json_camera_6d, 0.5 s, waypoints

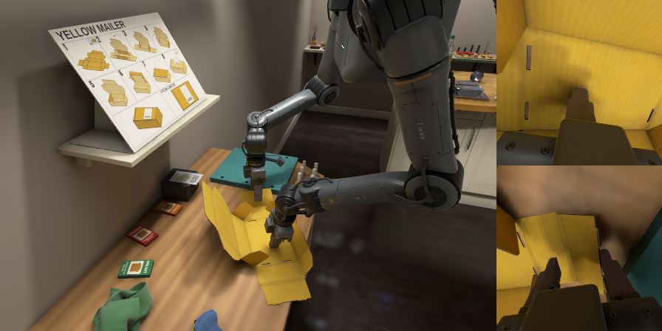R 31 104 1192, 2 88 47, -18 -46 87, 57. L 83 252 1015, -15 76 63, -18 -65 74, 0. Base. Camera 1569, 0 -86 -51
{"right": {"position": [0.031, 0.104, 1.192], "rotation": [-0.984, 0.096, -0.150, -0.177, -0.456, 0.872], "gripper": 0.057}, "left": {"position": [0.083, 0.252, 1.015], "rotation": [-0.972, 0.001, -0.236, -0.179, -0.653, 0.736], "gripper": 0.000}, "base": [0.000, 0.000, 0.000]}

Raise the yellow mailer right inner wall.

{"right": {"position": [0.039, 0.114, 1.146], "rotation": [-0.984, 0.097, -0.149, -0.178, -0.494, 0.851], "gripper": 0.056}, "left": {"position": [0.083, 0.260, 1.021], "rotation": [-0.970, -0.008, -0.243, -0.179, -0.655, 0.734], "gripper": 0.000}, "base": [0.000, 0.000, 0.000]}
